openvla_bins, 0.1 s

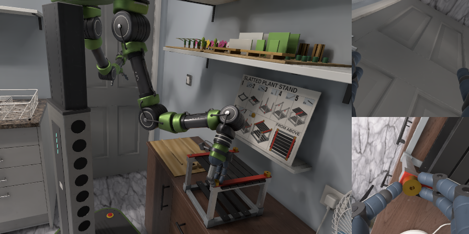R 145 231 803, -3 93 38, 61 -28 74, 21, tips 0 -19 144, 12 19 146, -12 19 146. L -496 -316 1947, -6 68 73, -76 45 -47, 126, tips 0 75 145, 12 -74 147, -12 -74 147. Base. Camera 1471, 8 -94 -32

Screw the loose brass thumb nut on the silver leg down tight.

128 128 128 132 90 115 53 128 128 128 128 128 128 128 128 128 128 128 128 128 128 128 255 128 128 128 128 128 128 128 128 128 128 128 128
